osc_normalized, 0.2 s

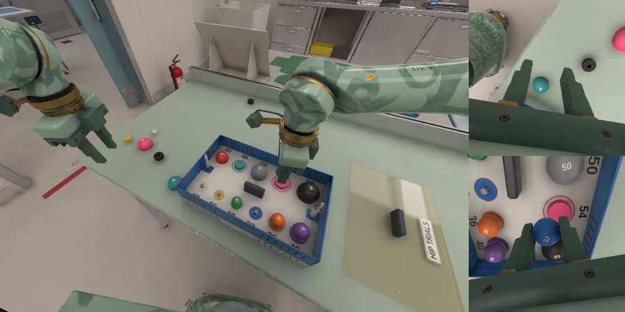R 441 -71 119, 1 -1 -100, 100 -7 1, 30. L 411 353 162, 1 0 -100, 100 8 1, 36. Base. Camera 192 11 457, 64 9 -76, 14 -99 0

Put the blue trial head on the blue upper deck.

[-0.263, 0.186, -0.038, 0.006, -0.008, -0.002, 0.64, 0.000, 0.000, 0.000, 0.000, 0.000, 0.000, 0.35, 0.000, 0.000, 0.000]
